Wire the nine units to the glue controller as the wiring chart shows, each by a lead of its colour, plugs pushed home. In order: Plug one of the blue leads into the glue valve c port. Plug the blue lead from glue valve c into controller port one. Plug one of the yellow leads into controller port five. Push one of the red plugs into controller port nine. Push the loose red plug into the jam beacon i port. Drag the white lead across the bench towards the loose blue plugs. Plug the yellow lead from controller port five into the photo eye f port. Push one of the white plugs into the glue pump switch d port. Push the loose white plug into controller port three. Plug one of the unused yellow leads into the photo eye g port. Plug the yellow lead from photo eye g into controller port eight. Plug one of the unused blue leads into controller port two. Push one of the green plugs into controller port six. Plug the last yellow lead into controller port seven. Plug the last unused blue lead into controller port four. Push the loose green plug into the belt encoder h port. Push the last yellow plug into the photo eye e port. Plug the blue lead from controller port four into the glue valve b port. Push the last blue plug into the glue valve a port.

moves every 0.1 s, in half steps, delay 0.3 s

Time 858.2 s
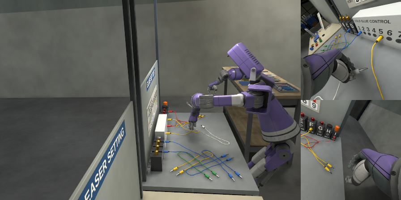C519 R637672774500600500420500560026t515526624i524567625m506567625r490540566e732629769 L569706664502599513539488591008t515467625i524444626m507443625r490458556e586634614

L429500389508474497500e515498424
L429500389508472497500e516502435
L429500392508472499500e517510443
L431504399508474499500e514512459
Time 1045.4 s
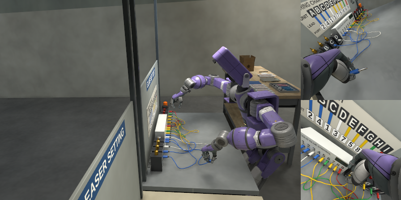C519 R545672698500600500401500512027t515526624i523568626m506567626r490540566e630631741 L578707553508600504572497431008t514466624i524443626m506442625r490457556e647635491

L446500511499424502500
L440498512497418503500
L437500515497412503500
L434498515497408503500e379514555
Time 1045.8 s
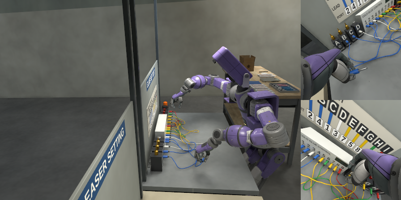C519 R545672698500600500401500512027t515526624i523568626m506567626r490540566e630631741 L567707555505600507597497477008t514466624i524443626m506442625r490457556e638635492

L437500515496410502500e380512566
L437500515496410502500e386516578
L436500516497410500500e396520588
L436500516496408499500e407522594
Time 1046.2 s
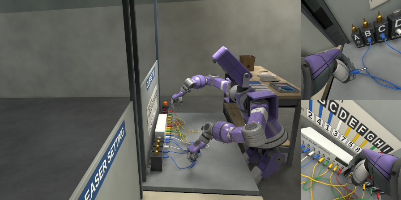C519 R545672698500600500401500512027t515526624i523568626m506567626r490540566e630630741 L553707558499600508591498541008t514466624i524443626m506442625r490457556e617638499

L439500516496412499500e420522597
L440502517497416497500e432522597
L444506516498428499500e448520592
L450516512498442499500e460520584
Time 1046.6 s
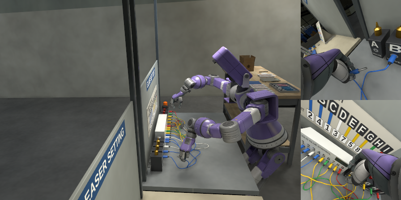C519 R545673698500600500401500512027t515526624i523568626m506567626r490540566e630631741 L539707561495600504544498590008t514466624i524443626m506442625r490457556e594642517

L458524509497462500500
L468530507499482502500
L476526503499494502500
L486518501
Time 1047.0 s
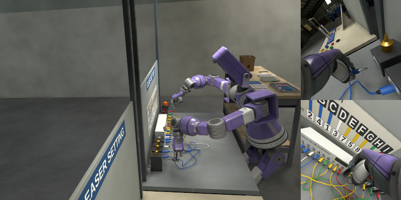C519 R545673698500600500401500512027t515526624i523568626m506567626r490540566e630631741 L528709564496600501496499600008t514466624i524443626m506442625r490457556e583646537

L492508501
L497504500
hold
hold
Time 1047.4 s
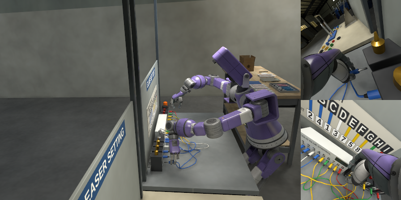C519 R545673698500600500401500512027t515526624i523568626m506567626r490540566e630631741 L523714565496600500491500600008t514466624i524443626m506442625r490457556e580649545

hold
L498498499
L496498499500500503500
L494498498
L496498499502500504500
